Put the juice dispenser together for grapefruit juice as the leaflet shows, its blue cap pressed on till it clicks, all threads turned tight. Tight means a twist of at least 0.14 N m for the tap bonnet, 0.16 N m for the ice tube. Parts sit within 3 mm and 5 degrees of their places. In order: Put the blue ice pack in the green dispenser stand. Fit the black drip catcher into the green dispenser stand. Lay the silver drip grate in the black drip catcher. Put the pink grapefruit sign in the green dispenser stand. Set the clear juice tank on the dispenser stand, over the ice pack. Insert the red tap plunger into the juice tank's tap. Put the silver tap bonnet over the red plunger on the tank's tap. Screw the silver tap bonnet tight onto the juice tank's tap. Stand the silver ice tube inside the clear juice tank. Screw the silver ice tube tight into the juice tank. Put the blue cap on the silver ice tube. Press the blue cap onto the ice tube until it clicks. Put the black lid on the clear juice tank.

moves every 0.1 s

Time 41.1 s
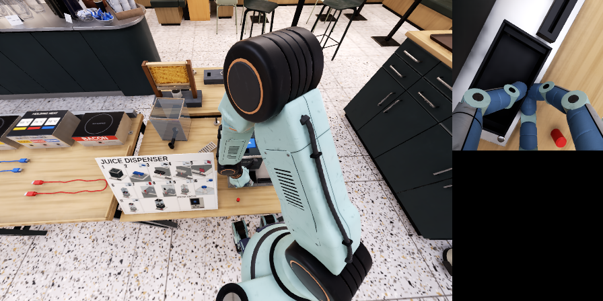C559 R523673311535594503506501400000t500491646i505504645m495504645e515529300

Rt500510495i488492492m512492492
Rt500501500i499500500m501500500
Rt500498500i502501500m498501500
Rt500496500i503502500m497502500
R500501500t500490500i509504500m490505500
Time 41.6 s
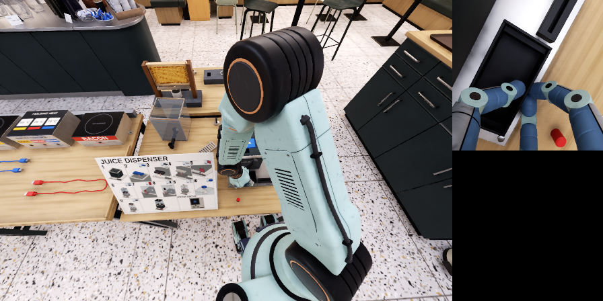C559 R523673311535594503506501400006t500487646i508506646m492506646e515529300

Rt500488500i510505501m488505500
Rt500492500i509504501
Rt500497500m490504502
Ri503501500m496502501
hold
Rm501500500
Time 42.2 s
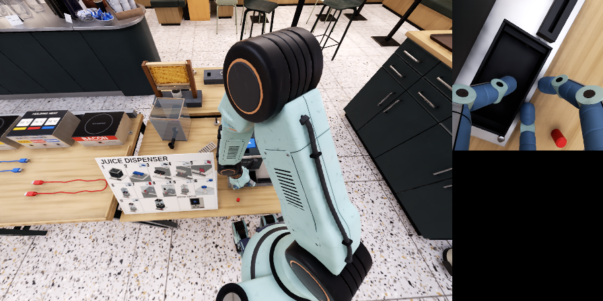C559 R523673311535594503506501400029t500478647i518511646m480512647e515529300

hold
hold
R499495499
R498488498500500501500t500494500i506503500m494503500
R496479496501500503500t500482500i516509500m484509500
R494470495501501505500t500471500i526514500m475514500
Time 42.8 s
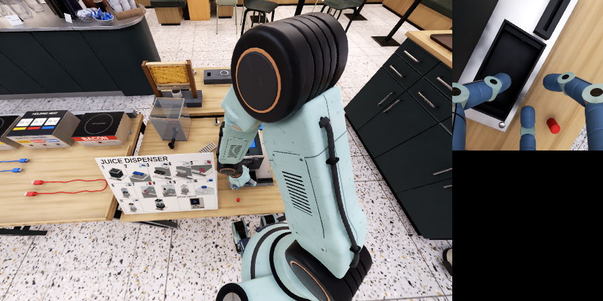C559 R522668310533594504506502400041t500471647i524514646m476514647e517524296

R492458494502501508500t500465500i531518500m469518500
R489448497503500511500t500464500i534519500m466519500
R489445506505500513500i524514499
R489448516507500513500t500487499
R490450524509499513500t500495499
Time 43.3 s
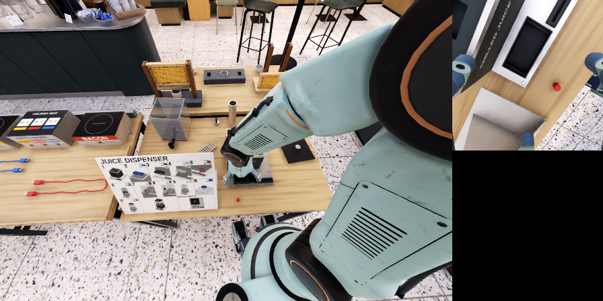C559 R516641311514598511505511401130t500430648i565537647m435537647e537505272

R491450531512498513500
R494449529515498513500
R497449524516498513500
R500450522516498512500
R500449522516498511500
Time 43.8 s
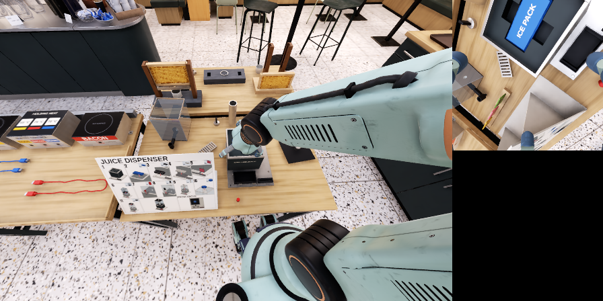C559 R512611328487591540502541409137t500423646i566538646m434538647e554500247

R499449521512499508500
R499449519509499505500
R499455517
R500465514502499501500
R499478511
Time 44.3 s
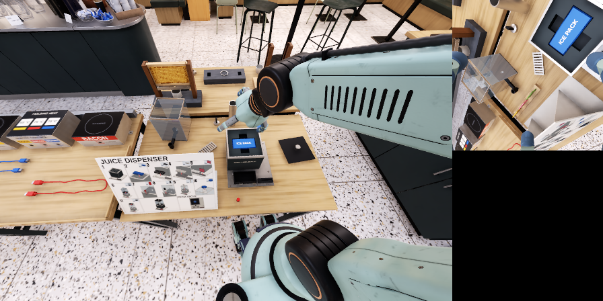C559 R512587337480584550501551414137t500423646i566538646m434538647e559500234

R499489508500500500500
R499497504
hold
hold
hold
B500501500
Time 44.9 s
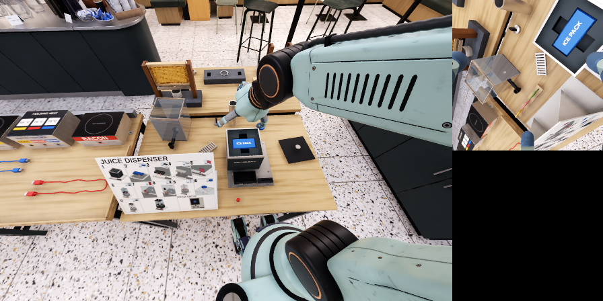C559 R511585338480585549501550414137t500423646i566538646m434538647e559500235

R500500500 B499503499
B498507499
B497510498
B496514497
B495517496
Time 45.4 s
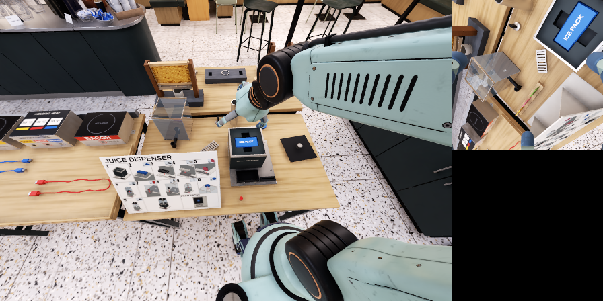C559 R511585338480585549501550414137t500423646i566538646m434538647e559500235

B494521496
B494523495
B493526494
B492528494
B491531494
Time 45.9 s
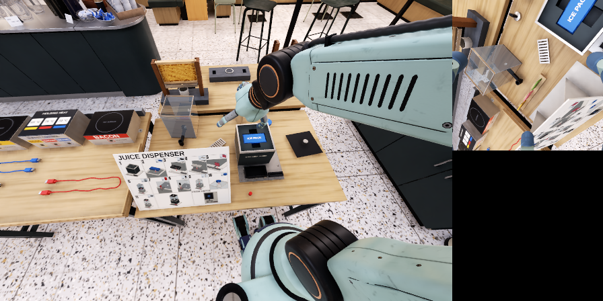C559 R511585338480585549501550414137t500423646i566538646m434538647e560500235

B491533493
B491535493
B490536492
B489538492
B489539492
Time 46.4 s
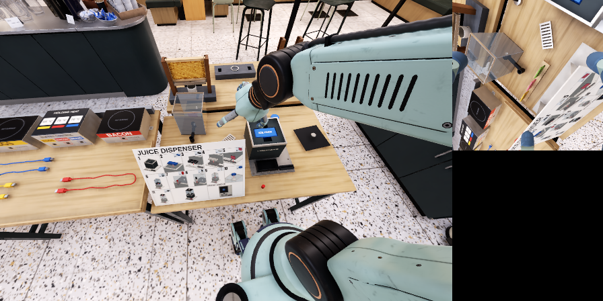C559 R511585338480585549501550414137t500423646i566538646m434538647e558500234

B490539492
B490539492
B489539492
B489538492
B490537492
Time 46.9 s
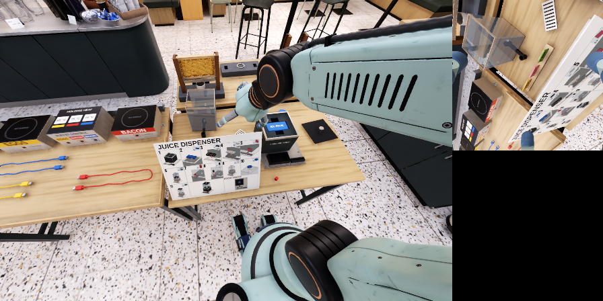C559 R512585339480585549501551414137t500423646i566538646m434538647e561500236

B490536492
B490535493
B491533493
B492531493
B492529494
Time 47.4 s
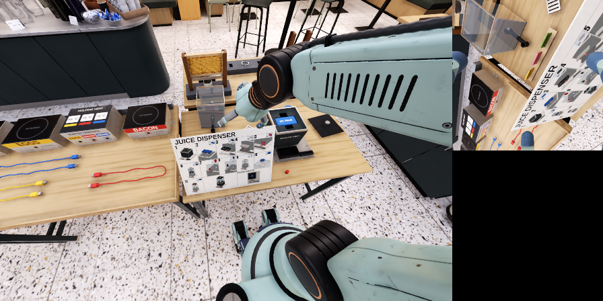C559 R511585338480585549501550414137t500423646i566538646m434538647e560500235

B492526495
B493523495
B494521495
B496517496
B497514497
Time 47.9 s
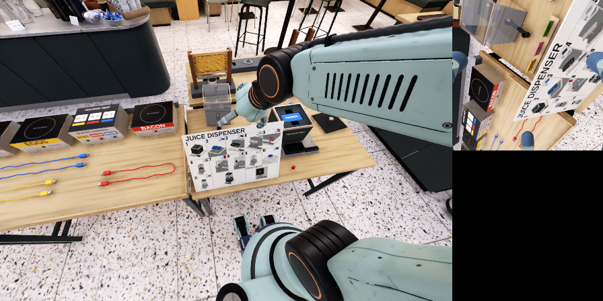C559 R512585338480585549501551414137t500423646i566538646m434538647e560500235

B497511498
B498507499
hold
hold
hold
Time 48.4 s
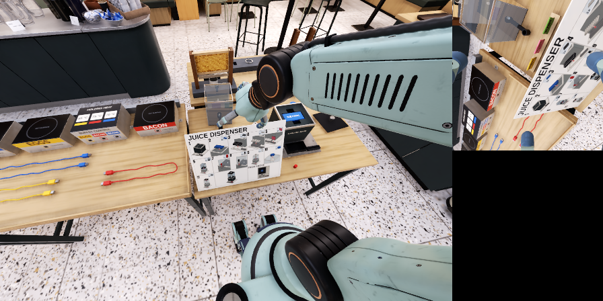C559 R511585338480585549501550414137t500423646i566538646m434538647e558500234

R502500502500501501500
R503500505500504502500
R506500511498510504500
R509501517497516507500
R512502524497524512500
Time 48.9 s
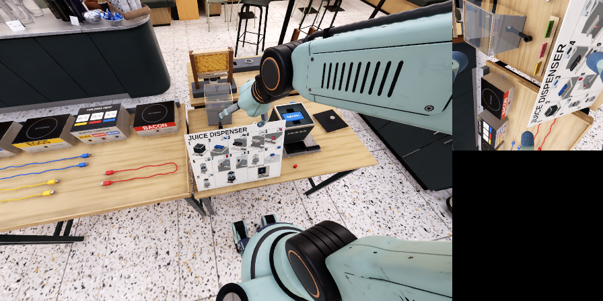C559 R515586344482584550480547414137t500423646i566538646m434538647e556500237

R516503528497530515500
R517505530496532516500
R516506532496532516500
R515508532497530515500
R515510531497529515500
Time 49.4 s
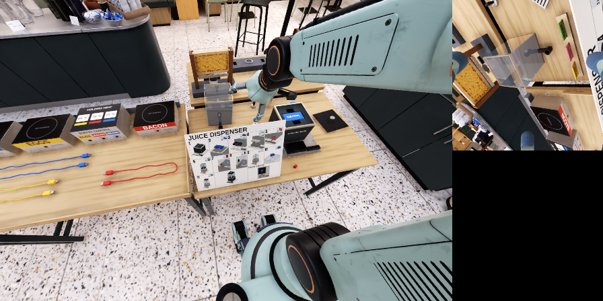C559 R524589361488584553424527440137t500423646i566538646m434538647e550500249

R515514532496529515500
R514516533496529515500
R512519533496529515500
R511522532496530516500
R510524531495530516500
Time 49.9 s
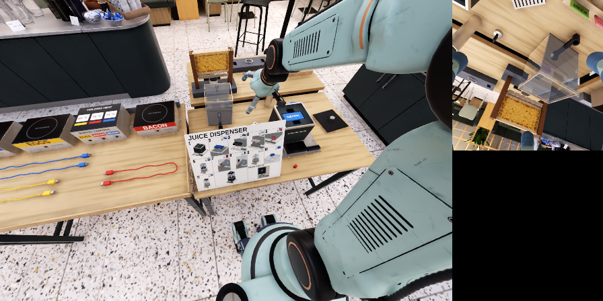C559 R531599379492585552401497490137t500423646i566538646m434538647e547503269

R510526529495530516500
R510530528496530516500
R511533526496530515500
R511535523496530515500
R510536520495530514500
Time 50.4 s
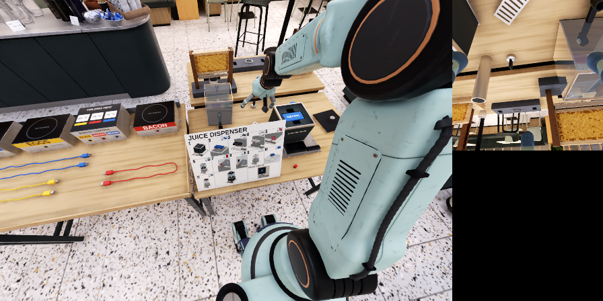C559 R536617393495588547416471546137t500423646i566538646m434538647e545512289

R509538518494529514500
R508540516493529513500
R506541513491529512500
R503541511489529512500
R501543510486531511500
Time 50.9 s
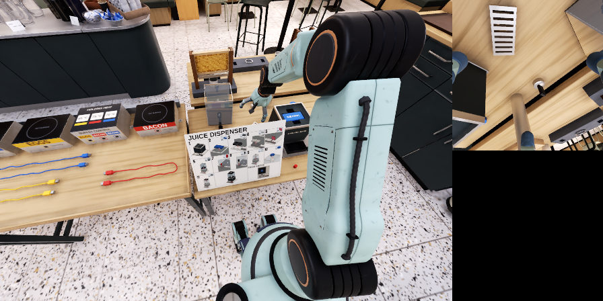C559 R540639400497594533461469587137t500423646i566538646m434538647e545526308

R500542509484531509500
R497544508483531508500
R496542508484528506500
R496537506487522504500
R496528504491515502500
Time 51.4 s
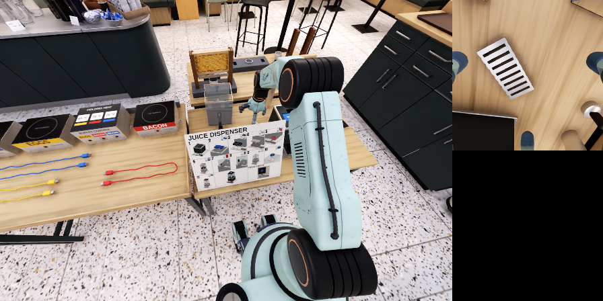C559 R538660403497600508509492599137t500423646i566538646m434538647e545550325

R496518502495508501500
R497511502498503500500
R499505501
hold
hold
hold
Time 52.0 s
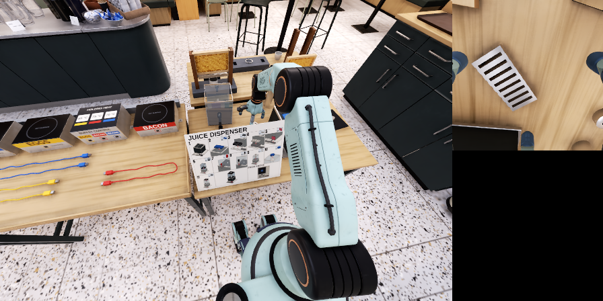C559 R537665403497600503517497599137t500423646i566538646m434538647e544556328

R499503500
R498508499
R497514499499500500500
R497518499
R498520499
